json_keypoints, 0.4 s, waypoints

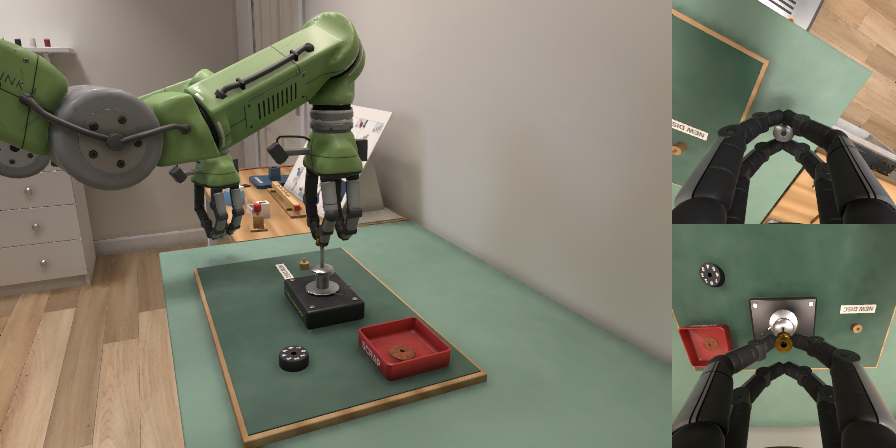R 534 -50 135, 0 0 -100, -1 100 0, 13, tips 18 -14 146, 18 15 146, -18 5 146, -18 -6 146. L 407 230 64, 0 0 -100, -44 90 0, 0, tips 19 4 146, 18 -7 146, -18 -7 146, -18 4 146. Base. Camera 296 -670 369, 35 88 -32, 93 -37 0
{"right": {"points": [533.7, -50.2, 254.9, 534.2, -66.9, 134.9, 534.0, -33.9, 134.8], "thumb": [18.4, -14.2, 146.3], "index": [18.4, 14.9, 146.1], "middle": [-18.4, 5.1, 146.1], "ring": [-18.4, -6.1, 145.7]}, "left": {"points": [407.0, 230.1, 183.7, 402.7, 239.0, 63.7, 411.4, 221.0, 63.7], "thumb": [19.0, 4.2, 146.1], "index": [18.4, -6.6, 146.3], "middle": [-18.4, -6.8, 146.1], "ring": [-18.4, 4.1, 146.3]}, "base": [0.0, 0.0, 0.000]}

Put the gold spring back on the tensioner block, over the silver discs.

{"right": {"points": [533.6, -50.4, 245.9, 534.2, -60.5, 125.9, 534.1, -40.5, 125.9], "thumb": [18.4, -5.7, 143.2], "index": [18.4, 3.2, 141.3], "middle": [-18.4, -6.6, 140.8], "ring": [-18.4, 5.2, 140.5]}, "left": {"points": [406.7, 230.1, 183.9, 402.4, 239.0, 63.9, 411.2, 221.0, 63.9], "thumb": [18.9, -5.2, 141.2], "index": [18.4, 7.3, 139.3], "middle": [-18.4, 6.4, 140.0], "ring": [-18.4, -10.1, 139.2]}, "base": [-0.1, 0.1, 0.000]}
